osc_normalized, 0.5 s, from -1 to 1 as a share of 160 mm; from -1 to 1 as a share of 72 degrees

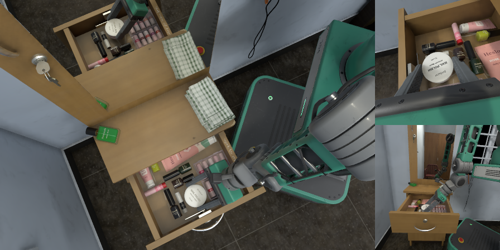R 348 382 621, 47 47 -75, 71 -71 0, 66. Camera 373 386 1550, 7 -21 -98, -94 -33 0

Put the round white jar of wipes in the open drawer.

[-0.005, 0.005, -0.191, 0.002, -0.006, -0.007, -0.13]
